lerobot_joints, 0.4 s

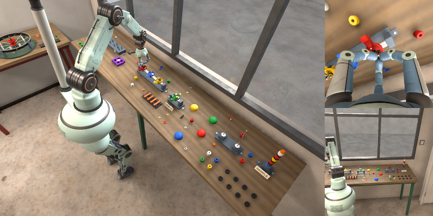R joints -21 40 93 -3 40 -7, 502 193 93, 1 0 -100, 87 50 1, 7, tips 0 -12 132, 9 5 133, -10 6 132. Torso joints 301. Base. Camera -192 -851 1021, 42 49 -76, 76 -65 0
{"j1.pos": -20.6, "j2.pos": 40.3, "j3.pos": 93.3, "j4.pos": -3.4, "j5.pos": 40.0, "j6.pos": -6.7, "grip.pos": 5, "thumb_x.pos": 0.0, "thumb_y.pos": -12.0, "thumb_z.pos": 131.8, "index_x.pos": 9.4, "index_y.pos": 4.9, "index_z.pos": 132.5, "middle_x.pos": -10.4, "middle_y.pos": 6.1, "middle_z.pos": 132.5, "t1.pos": 300.7, "forward.pos": 0.0, "left.pos": 0.0, "turn_left.pos": 0.0}

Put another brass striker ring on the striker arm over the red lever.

{"j1.pos": -20.6, "j2.pos": 41.8, "j3.pos": 93.4, "j4.pos": -3.5, "j5.pos": 38.3, "j6.pos": -6.5, "grip.pos": 0, "thumb_x.pos": 0.0, "thumb_y.pos": -10.4, "thumb_z.pos": 130.7, "index_x.pos": 7.2, "index_y.pos": 4.1, "index_z.pos": 131.2, "middle_x.pos": -8.2, "middle_y.pos": 4.3, "middle_z.pos": 130.6, "t1.pos": 300.7, "forward.pos": 0.0, "left.pos": -0.2, "turn_left.pos": 0.0}
